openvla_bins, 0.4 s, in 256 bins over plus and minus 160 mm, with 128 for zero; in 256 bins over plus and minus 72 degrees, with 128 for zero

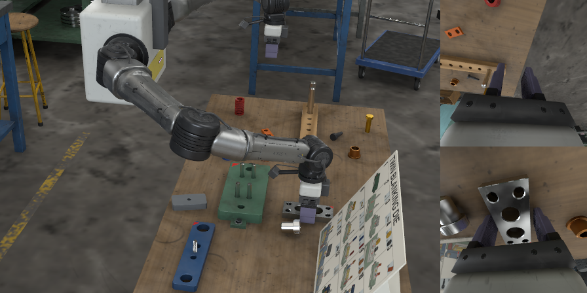R 233 168 1742, -2 87 49, 17 -48 86, 69. L 175 -320 2221, -3 87 48, 15 -47 87, 34. Base. Camera 1003, 3 -87 -49

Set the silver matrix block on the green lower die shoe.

128 127 128 128 128 128 125 128 128 128 128 128 128 91 128 128 128
